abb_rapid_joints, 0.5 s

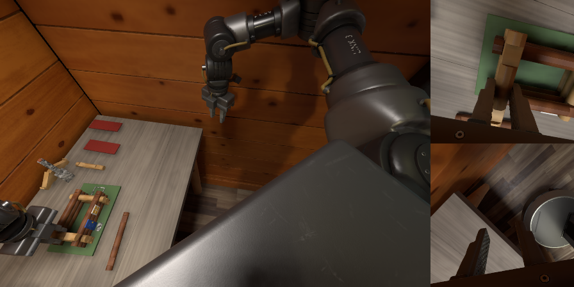R joints 103 39 -115 106 -72 6 45, 509 -298 1007, 0 0 -100, -94 -34 0, 36. L joints 88 48 -114 115 -68 -11 28, 432 329 903, 0 0 -100, 80 -60 0, 20. Torso joints 817. Base. Camera 111 -38 1502, 49 -31 -82, -53 -85 0
T_ROB_R: MoveAbsJ [103.4,39.5,-114.5,105.8,-71.9,5.8,45.3], vmax, fine, tool0;
T_ROB_R: g_MoveTo 35.8;
T_ROB_L: MoveAbsJ [88.1,48.4,-113.5,115.0,-67.5,-11.3,27.5], vmax, fine, tool0;
T_ROB_L: g_MoveTo 19.8;
Set_torso [816.5];
Set_base [0.0,0.0,0.0];

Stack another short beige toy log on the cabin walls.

T_ROB_R: MoveAbsJ [103.4,39.5,-114.5,105.9,-71.9,5.8,45.4], vmax, fine, tool0;
T_ROB_L: MoveAbsJ [85.2,47.6,-114.0,112.9,-65.7,-13.7,26.1], vmax, fine, tool0;
T_ROB_L: g_MoveTo 12.8;
Set_base [0.1,0.0,0.0];
